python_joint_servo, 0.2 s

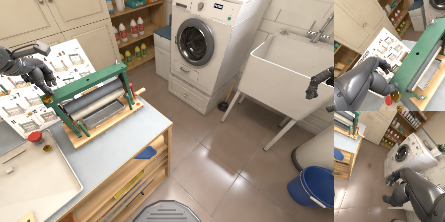R joints 97 98 -70 121 100 -76 5, 336 -397 1162, 0 0 -100, 94 34 0, 33, tips 15 23 125, 24 70 126, 6 71 126, -10 40 66, -21 39 60. L joints 94 77 -84 113 64 -78 57, 460 400 1094, 0 1 -100, -94 -34 0, 38, tips 22 -22 124, 24 -75 125, 7 -75 126, -10 -40 66, -21 -39 59. Torso joints 353. Base. Head 0 50. Camera 72 0 1440, 64 0 -77, 0 -100 0
right.servo_j([1.685, 1.713, -1.223, 2.118, 1.745, -1.320, 0.095])
right.gripper.move(0.033)
right.move_thumb(0.015, 0.023, 0.125)
right.move_index(0.024, 0.070, 0.126)
right.move_middle(0.006, 0.071, 0.126)
right.move_ring(-0.010, 0.040, 0.066)
right.move_little(-0.021, 0.039, 0.060)
left.servo_j([1.646, 1.351, -1.465, 1.976, 1.111, -1.359, 0.992])
left.gripper.move(0.038)
left.move_thumb(0.022, -0.022, 0.124)
left.move_index(0.024, -0.075, 0.125)
left.move_middle(0.007, -0.075, 0.126)
left.move_ring(-0.010, -0.040, 0.066)
left.move_little(-0.021, -0.039, 0.059)
torso.move(0.353)
base.move(0.000, 0.000, 0.000)
head.move(-0.001, 0.873)

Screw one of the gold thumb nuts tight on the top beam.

right.move_little(-0.021, 0.039, 0.059)
left.servo_j([1.643, 1.344, -1.465, 1.997, 1.105, -1.370, 1.015])
left.gripper.move(0.047)
left.move_thumb(0.021, -0.012, 0.125)
base.move(0.000, 0.000, 0.001)
